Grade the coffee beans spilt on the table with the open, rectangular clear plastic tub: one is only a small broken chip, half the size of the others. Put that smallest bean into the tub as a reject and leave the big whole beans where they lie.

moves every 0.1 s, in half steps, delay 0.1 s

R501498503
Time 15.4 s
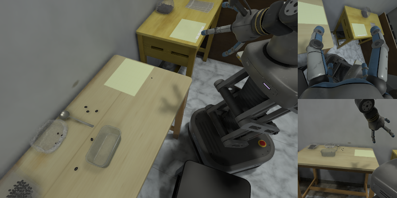C555 R555584371471561574595513527126t500427623i572500623m500572623r428500623e608503364

Ri502500499r498500499
Ri509500496r491500496
Ri512500494r488500494
Ri520500487r480500487
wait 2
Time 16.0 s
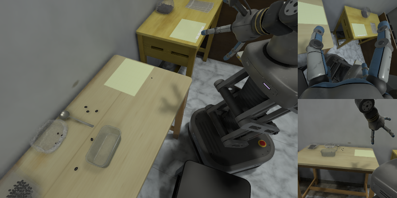C555 R555584371471561574595513527126t500427623i588500615m500572623r412500615e608503364

Ri506500496r494500496
hold
Rt500501500m500499500
R499500502499504502500t500512500m500488500
R496502500495510504500t500512500
R492504497489518510500t500511499m500490499
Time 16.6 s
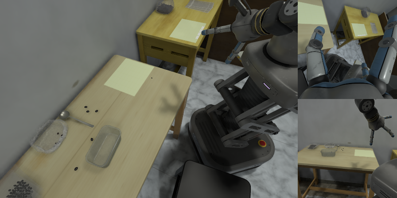C555 R555584371471561574596513526124t500431624i596500608m500569624r404500608e607504364

R488506497486528515500t500507499m500490499
R483508496484536518500t500506500m500489500
R479510496481542521500t500505500m500488500
R476512496480546523500t500505500m500488499
R474512495480546523500t500507500m500488496
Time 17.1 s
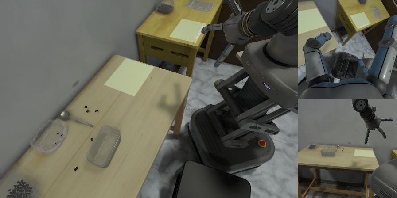C555 R551586369483568572596528496092t500445623i596500608m500551623r404500608e602505361

R473512497483546522500t500508500m500488492
R472512499485546523500t500508500m500486489
R471514500485546523500t500508498m500488492
R470514502484546521500t500509495m500489496
R469512504486548522500t500510492m500490499
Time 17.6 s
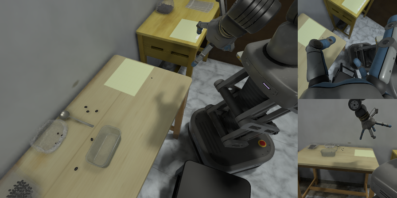C555 R543591368499577563573544447057t500458622i596500608m500529612r404500608e592508359

R467512503488548523500t500512490m500487499
R466514504488548523500t500511493m500494499
R465514506487548520500t500508496m500494499
R465512510487548520500t500506499m500496500
R464512512489548521500t500505500
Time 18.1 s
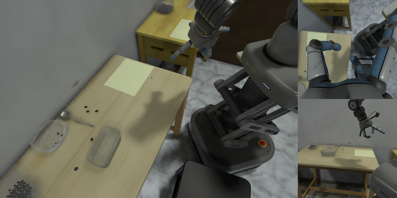C555 R534595368509585552536546419031t500474611i596500608m500518611r404500608e584511360

R464514512490550520500t500504500
R462514514490550520500t500506500
R462512518490550520500t500505500
R463512521491550518500t500505500
R463514521491550518500t500500499m500499499
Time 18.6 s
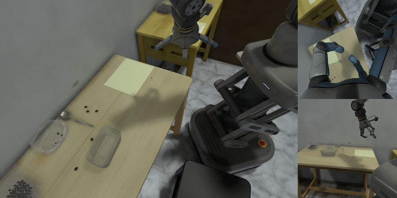C555 R524599371514591538486540409019t500482611i596500608m500514611r404500608e576516363

R461514523492550519500t500502498i498500502m500495497r502500502
R462512525491550518500t500500499i500500501m500499500r500500501
R461510527492550516500t500503500i499500501m500497499r501500501
R462510530492550516500t500504498i497500502m500496497r503500502
R462512533492550516500t500501501i501500499m500502501r499500499
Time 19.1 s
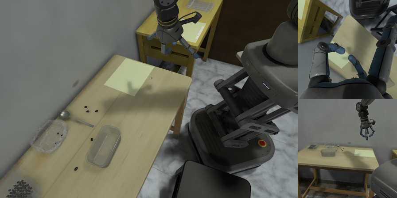C555 R512604378514597522436525428013t500485610i595500610m500512610r405500610e567523370

R463512535490550515500i503500497m500504502r497500497
R463512538490552515500t500499502i502500498r498500498
R465510539491552513500i503500497r497500497
R467508540491550513500
R469508540491546513500i503500497r497500497
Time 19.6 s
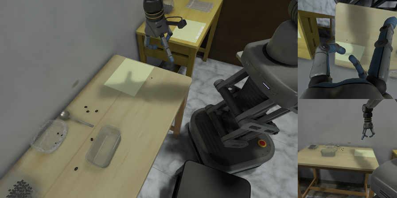C555 R502607386509599509409512461015t500485611i593500612m500514611r407500612e562528376

R473508538492540512500
R479506532495532508500
R484502525496526507500
R491500518497518505500
R495500511498512503500
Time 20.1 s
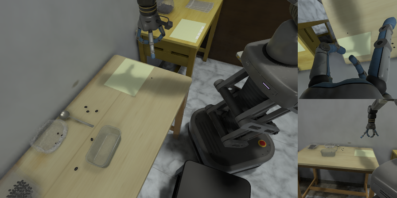C555 R495609395501600501400501495015t500485611i592500612m500514611r408500612e559533383

R498500506
hold
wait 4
R502496501
hold
hold
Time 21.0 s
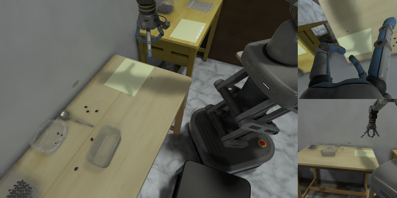C555 R494609397500600500400500500015t500485611i592500612m500514611r408500612e559534384

hold
R503500499
R503510499e503510499
R502522501e502524501
R502534501e500536500
R502542501e500540500
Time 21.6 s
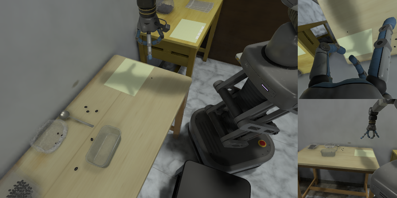C555 R494613397500600500400500500015t500485611i592500612m500514611r408500612e559536384

R502544501e500542500
R502538501e500540500
R502536501e500538500
R503534499e503536499
R503536499e503538499
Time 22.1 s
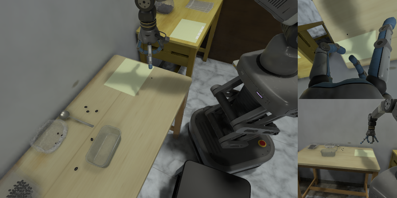C555 R494625397500600500400500500015t500485611i592500612m500514611r408500612e558547384

R502534501e503540499
R502536501e500540500
R502534501e500538500
R502536501e500538500
R502538501e500538500
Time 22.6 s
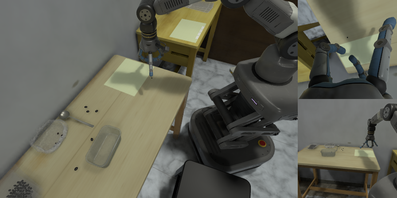C555 R494635397500600500400500500015t500485611i592500612m500514611r408500612e559558384

R502534501e500536500
R502530501e501536498
R502532501e501538498
R502536501e500540500
R500534500e501538498
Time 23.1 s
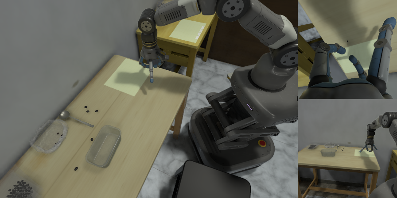C555 R494646397500600500400500500015t500485611i592500612m500514611r408500612e559568384

R500526500e503534499
R503514499e503524499
hold
hold
hold
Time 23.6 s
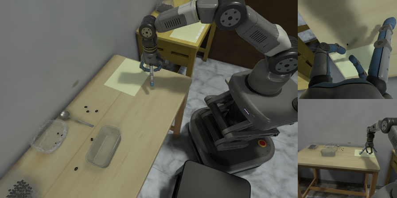C555 R494650397500600500400500500015t500485611i592500612m500514611r408500612e559575384

hold
hold
R502510501
R501520503499502502500
R499530502
R499534502
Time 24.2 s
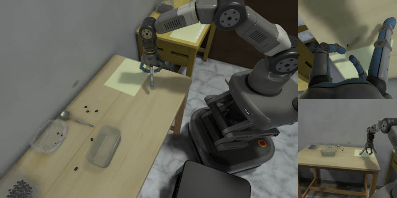C555 R494654397500600499400500501015t500485611i592500612m500514611r408500612e558576384

R501534503502500501500
R501530503
R502520501
R502512501
R502506501
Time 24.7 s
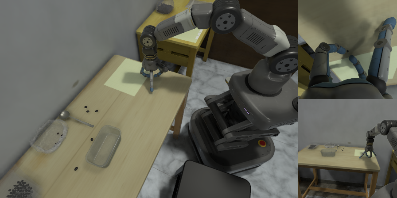C555 R494661397499600500400499501015t500485611i592500612m500514611r408500612e557579384

hold
hold
hold
R500502500
R498508499
R498510499
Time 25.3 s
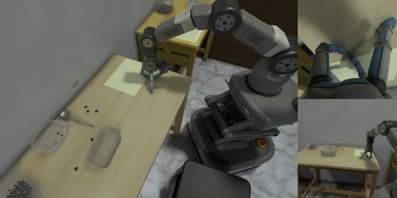C555 R494663397499600500400499501015t500485611i592500612m500514611r408500612e556580384

R500508500
R502506501i503500497r497500497
Ri504500497r496500497
hold
Ri504500496r496500496
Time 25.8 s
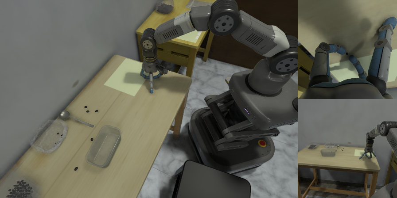C555 R493664397499600500400499501015t500486611i593500612m500514611r407500612e556580384

Rt500504501m500496501
Ri502500498r498500498
Rt500504501m500496501
R503506499t500504500m500495500
Rt500504501
